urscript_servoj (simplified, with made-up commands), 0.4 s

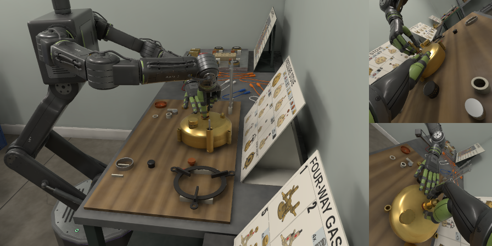R joints 84 50 -89 64 124 -73 -74, 547 -287 116, 0 1 -100, 14 99 1, 34, tips 15 22 124, 23 71 125, 7 72 126, -10 40 66, -21 39 60. L joints 60 9 -76 68 96 -35 -44, 512 -153 31, 7 -37 -93, -16 91 -38, 30, tips 55 -104 74, 27 -143 97, 5 -154 101, -18 -144 98, -40 -123 85. Torso joints 376. Base. Camera 492 -1297 601, -2 89 -46, 100 -1 -5
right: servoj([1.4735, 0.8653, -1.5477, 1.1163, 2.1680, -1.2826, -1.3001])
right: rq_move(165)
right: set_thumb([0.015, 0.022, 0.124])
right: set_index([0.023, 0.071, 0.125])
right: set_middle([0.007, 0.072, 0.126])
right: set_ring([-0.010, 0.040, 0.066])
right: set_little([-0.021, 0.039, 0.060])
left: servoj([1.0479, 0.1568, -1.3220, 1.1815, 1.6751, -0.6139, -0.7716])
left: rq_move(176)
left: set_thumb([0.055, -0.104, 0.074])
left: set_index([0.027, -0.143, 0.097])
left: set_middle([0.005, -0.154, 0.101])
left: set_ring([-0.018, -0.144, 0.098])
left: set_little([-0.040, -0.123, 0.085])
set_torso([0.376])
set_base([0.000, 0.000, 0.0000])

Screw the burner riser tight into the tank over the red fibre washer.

right: servoj([1.4745, 0.8578, -1.5475, 1.1015, 2.1681, -1.2980, -1.3184])
right: rq_move(179)
right: set_thumb([0.015, 0.028, 0.124])
right: set_index([0.023, 0.065, 0.125])
right: set_middle([0.007, 0.066, 0.126])
right: set_little([-0.021, 0.039, 0.059])
left: servoj([1.0685, 0.1345, -1.3633, 1.1417, 1.6486, -0.6542, -0.7290])
left: rq_move(215)
left: set_index([0.027, -0.142, 0.099])
left: set_middle([0.006, -0.126, 0.123])
left: set_ring([-0.017, -0.143, 0.100])
set_base([0.000, 0.000, -0.0001])
